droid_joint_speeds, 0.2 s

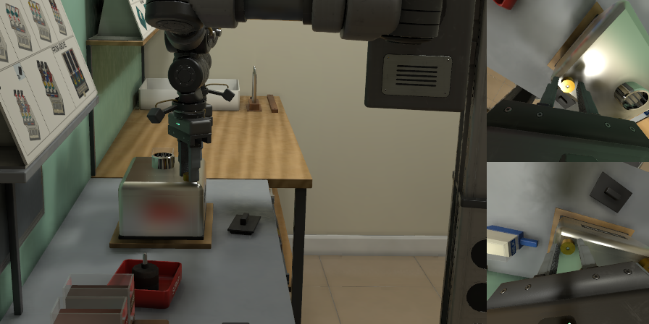R joints 102 6 -128 93 -53 10 -43, 521 -92 908, -1 0 -100, -65 76 0, 35. L joints 93 9 -110 98 -70 0 39, 485 75 910, 0 0 -100, 65 -76 0, 35. Torso joints 782. Base. Camera 101 1509 1333, 18 -95 -26, -98 -19 2

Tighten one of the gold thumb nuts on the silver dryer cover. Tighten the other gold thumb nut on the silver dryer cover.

[0.02, 0.02, -0.02, 0.05, 0.05, -0.04, -2.24, 0.68, -0.02, 0.02, 0.06, 0.01, -0.04, 0.00, 2.26, 0.68, -0.004, 0.000, 0.000, 0.00]
